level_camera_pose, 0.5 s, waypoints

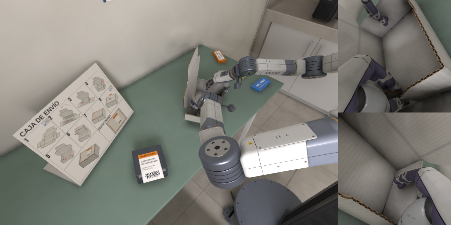R 264 716 803, 9 98 20, -93 1 36, 78, tips 17 11 124, 24 106 124, 11 102 126, -8 39 64, -21 39 59. L 140 727 638, -21 98 3, -11 1 -99, 0, tips 14 -37 123, 21 -49 123, 6 -49 124, -10 -44 55, -22 -42 51. Base. Camera 764, 0 75 66, 100 0 0
R566679451509598520407501536078t500500500i500500500m500500500r500500500l500500500 L535682410479598503489501401000t500500500i500500500m500500500r500500500l500500500 B500500500

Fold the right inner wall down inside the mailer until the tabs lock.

R567686451515598515408508537059t504525497m498502500r499501501 L534683410480598502489500401000t506466483i499513494m498516490
